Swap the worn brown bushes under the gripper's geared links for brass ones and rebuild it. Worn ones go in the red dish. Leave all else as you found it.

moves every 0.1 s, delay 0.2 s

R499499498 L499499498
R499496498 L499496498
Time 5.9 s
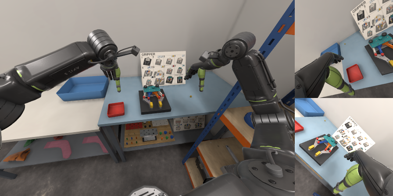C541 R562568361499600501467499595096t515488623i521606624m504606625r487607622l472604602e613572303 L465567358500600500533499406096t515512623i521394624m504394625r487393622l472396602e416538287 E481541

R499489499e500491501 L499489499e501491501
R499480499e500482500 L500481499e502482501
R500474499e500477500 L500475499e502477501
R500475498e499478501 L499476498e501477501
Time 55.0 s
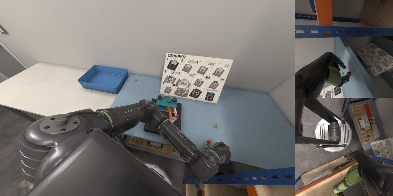C549 R554667195517576437478565573096t515488623i521606624m504606625r487607622l472604602e523592145 L585637289520568570404500528011t515472624i515435625m507456573r490460566l478460559e501598318 E533549

L500492503486500504500
L500494503481500505500
L500495504478500506500l500501500
L500497505477500507500
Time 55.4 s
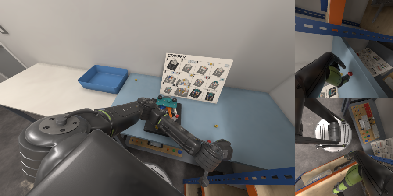C549 R554667195517576437478565573096t515488623i521606624m504606625r487607622l472604602e523592145 L585634289517580558404500528011t515472624i515435625m507457574r490460566l479460559e500597320 E533549

L501497504477500507500
L500498504478500506500
L500498504480500505500
L500499504483500504500e495496505
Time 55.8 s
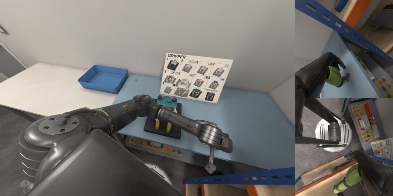C549 R554667195517576437478565573096t515488623i521606624m504606625r487607622l472604602e523592144 L586634289508596528404500528011t515472624i515435625m507457574r490460566l479461560e496595323 E533549

L500499503487500504500
L500499502490500503500
L500499501493500502500
L500499501496500501500
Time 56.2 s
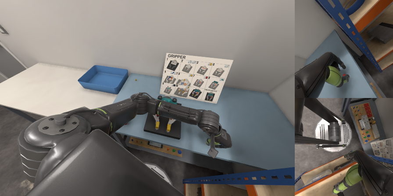C549 R554668195517576437478565573096t515488623i521606624m504606625r487607622l472604602e523592144 L586634290501600505404500528011t515472624i515435625m507457574r490460566l479461559e494595325 E533549

hold
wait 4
L499500500
hold
L499500500
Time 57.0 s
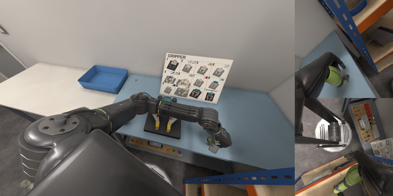C549 R554668195517576437478565573096t515488623i521606624m504606625r487607622l472604602e523592145 L586634290500600500404500527011t515472624i515435625m507457574r490460566l479461559e494595325 E533549

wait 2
Lt500501501i500497501m499500501
Lt499510503i500487503m499499512
Lt499524502i501475502m498490532
Lt500533499i504469499m498462546
Lt501529496i508474496m500441535
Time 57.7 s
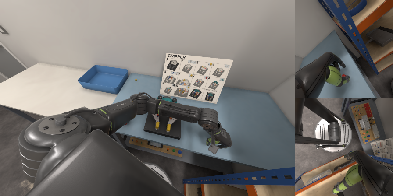C549 R554668195517576437478565573096t515488623i521606624m504606625r487607622l472604602e523592145 L586634289500600500404500527030t514483627i516420628m506456590r490460566l479461559e494595325 E533549

Lm502455515
Lm502473501
hold
hold
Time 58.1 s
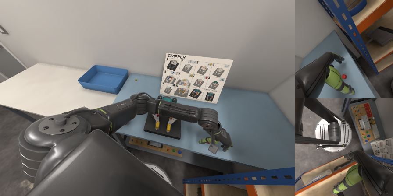C549 R554668195517576437478565573096t515488623i521606624m504606625r487607622l472604602e523592145 L586634290500600500404500527096t515510623i523399626m506401625r490460566l479461559e494595325 E533549

hold
L499492501
L497483501t500490502i500503500m500507501
L493473504t499481502i500509500m500513501
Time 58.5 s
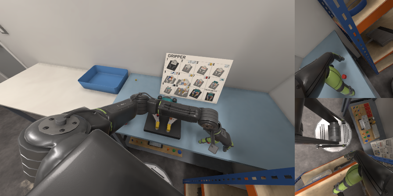C549 R554668195517576437478565573096t515488623i521606624m504606625r487607622l472604602e523592145 L585634289500600500404500527096t516512623i523399626m506394625r490460566l479461559e494595325 E533549

L485470509m500512500
L471477519500499500500t500488500i501505498m500511500
L458487527500498500500t500488500i501507499m500512500
L450494532500498500500t500487500i500510500m500512500
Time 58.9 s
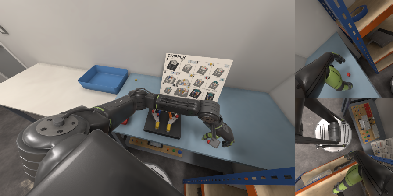C549 R554668195517576437478565573096t515488623i521606624m504606625r487607622l472604602e523592145 L579622294500600500404500527070t515493625i523408626m506408625r490460566l479461559e488590331 E533549

L448498532499498501500t500488500i500512500m500512500
L449500532499498501500t500491500i500512500m500512500
L450501532500498500500t500492500i500512500m500512500
L449501532500498500500t500498500i500511500m500506500
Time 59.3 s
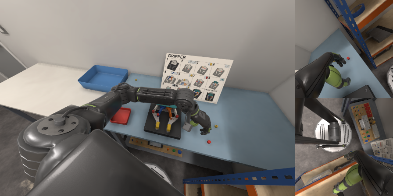C549 R554668195517576437478565573096t515488623i521606624m504606625r487607622l472604602e524592144 L557620307500600500403501523040t515478625i524423626m506424626r490460566l479461559e465589337 E533549

L450500531500497501500t500497500i500506500m500505500
L453500530t500497499i500502499m500502499e446482497
L457500528500498501500t501492498i499502499m500505498r500500498l500499498e450480494
L463500524t500499500i500501500m500501500r499500500l500499500
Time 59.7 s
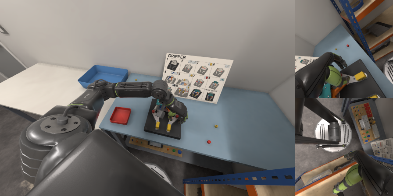C549 R554668195517576437478565573096t515488623i521606624m504606625r487607622l472604602e524592144 L538621319501600500402501520027t515475625i524432626m506432626r490460566l479461559e445586337 E533549

L469500519499499500500r500500501l500500501
L477501515499499500500
L484501512500499501500
L491500507t500501500
